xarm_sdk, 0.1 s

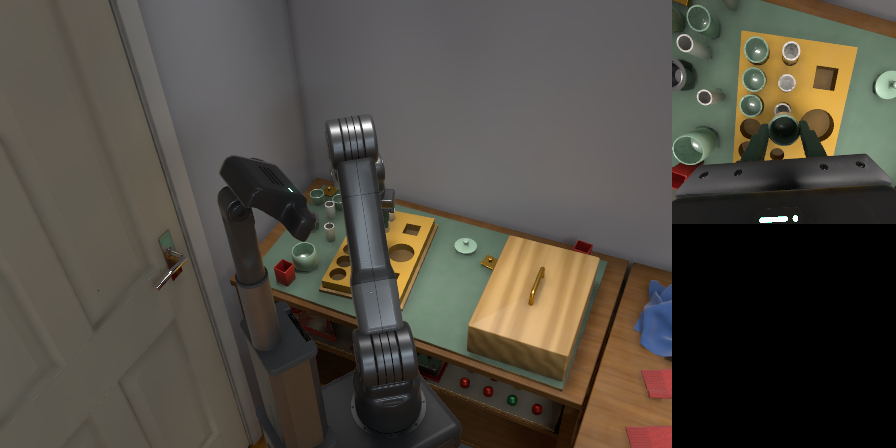R 339 498 141, 12 14 -98, 78 -62 1, 43. Base. Camera -374 -778 1445, 31 68 -66, 87 -49 -9
arm.set_servo_cartesian([339.5, 497.6, 141.0, 179.5, -10.5, 51.5])
arm.set_gripper_position(332)
base.move(0.0, 0.0, 0.0)

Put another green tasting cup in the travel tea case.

arm.set_servo_cartesian([293.7, 517.7, 139.4, 179.8, -10.1, 53.0])
arm.set_gripper_position(286)
base.move(0.2, 0.0, 0.0)
